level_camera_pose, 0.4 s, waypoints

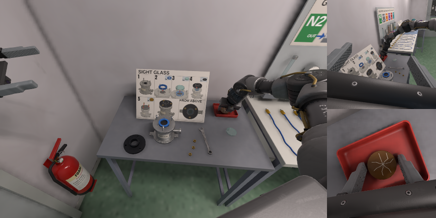R 403 614 650, 11 90 42, 97 0 -25, 63. L -340 159 331, 94 -4 34, 33 34 -88, 110. Base. Camera 635, 0 68 73, 100 0 0
R601653413511590542597500475063 L415540333594496534533534412110 B500500500

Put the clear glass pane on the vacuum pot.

R601640406511590541596500473067
